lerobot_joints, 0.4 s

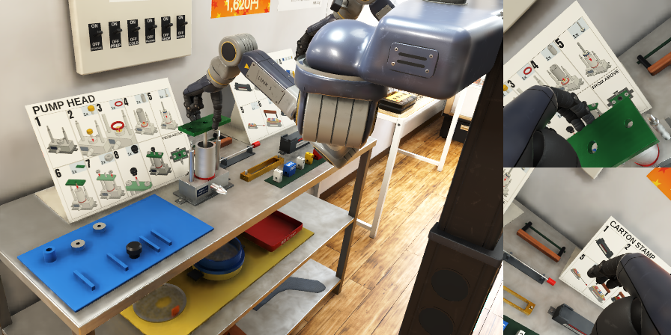R joints 75 78 -51 109 73 -96 22, 446 -354 351, 0 0 -100, 100 0 0, 96, tips 15 -12 123, 21 106 124, 4 106 125, -13 107 122, -28 104 102. L joints -64 61 55 84 -52 -79 -2, 558 -19 220, -1 0 -100, -100 0 1, 53, tips 15 -11 125, 24 -79 125, 7 -79 126, -10 -42 56, -22 -42 51. Torso joints 626. Base. Camera -182 752 643, 53 -71 -46, -78 -63 7
{"right_j1.pos": 75.2, "right_j2.pos": 78.1, "right_j3.pos": -51.4, "right_j4.pos": 108.5, "right_j5.pos": 72.8, "right_j6.pos": -96.4, "right_j7.pos": 22.0, "right_grip.pos": 100, "right_thumb_x.pos": 14.9, "right_thumb_y.pos": -12.0, "right_thumb_z.pos": 123.1, "right_index_x.pos": 21.1, "right_index_y.pos": 105.6, "right_index_z.pos": 124.2, "right_middle_x.pos": 3.9, "right_middle_y.pos": 106.3, "right_middle_z.pos": 125.3, "right_ring_x.pos": -12.5, "right_ring_y.pos": 106.7, "right_ring_z.pos": 121.6, "right_little_x.pos": -28.1, "right_little_y.pos": 104.3, "right_little_z.pos": 102.2, "left_j1.pos": -63.5, "left_j2.pos": 61.0, "left_j3.pos": 55.4, "left_j4.pos": 83.8, "left_j5.pos": -51.8, "left_j6.pos": -79.4, "left_j7.pos": -2.3, "left_grip.pos": 55, "left_thumb_x.pos": 15.5, "left_thumb_y.pos": -10.9, "left_thumb_z.pos": 124.6, "left_index_x.pos": 24.0, "left_index_y.pos": -79.0, "left_index_z.pos": 125.2, "left_middle_x.pos": 6.5, "left_middle_y.pos": -79.0, "left_middle_z.pos": 125.5, "left_ring_x.pos": -10.1, "left_ring_y.pos": -42.2, "left_ring_z.pos": 56.0, "left_little_x.pos": -22.1, "left_little_y.pos": -42.1, "left_little_z.pos": 51.0, "t1.pos": 626.4, "forward.pos": 0.0, "left.pos": 0.0, "turn_left.pos": 0.0}

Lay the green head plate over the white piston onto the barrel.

{"right_j1.pos": 75.3, "right_j2.pos": 78.1, "right_j3.pos": -51.4, "right_j4.pos": 108.7, "right_j5.pos": 72.9, "right_j6.pos": -96.4, "right_j7.pos": 22.1, "right_grip.pos": 100, "right_thumb_x.pos": 14.9, "right_thumb_y.pos": -12.0, "right_thumb_z.pos": 123.1, "right_index_x.pos": 21.1, "right_index_y.pos": 105.6, "right_index_z.pos": 124.3, "right_middle_x.pos": 3.9, "right_middle_y.pos": 106.3, "right_middle_z.pos": 125.3, "right_ring_x.pos": -12.6, "right_ring_y.pos": 106.7, "right_ring_z.pos": 121.6, "right_little_x.pos": -28.1, "right_little_y.pos": 104.3, "right_little_z.pos": 102.2, "left_j1.pos": -62.0, "left_j2.pos": 62.4, "left_j3.pos": 54.2, "left_j4.pos": 77.6, "left_j5.pos": -52.7, "left_j6.pos": -76.9, "left_j7.pos": 1.6, "left_grip.pos": 40, "left_thumb_x.pos": 16.2, "left_thumb_y.pos": -26.7, "left_thumb_z.pos": 123.2, "left_index_x.pos": 22.7, "left_index_y.pos": -72.6, "left_index_z.pos": 125.1, "left_middle_x.pos": 6.3, "left_middle_y.pos": -70.5, "left_middle_z.pos": 123.9, "left_ring_x.pos": -10.6, "left_ring_y.pos": -41.7, "left_ring_z.pos": 56.6, "left_little_x.pos": -21.7, "left_little_y.pos": -42.1, "left_little_z.pos": 50.9, "t1.pos": 626.5, "forward.pos": -0.1, "left.pos": 0.2, "turn_left.pos": 0.0}
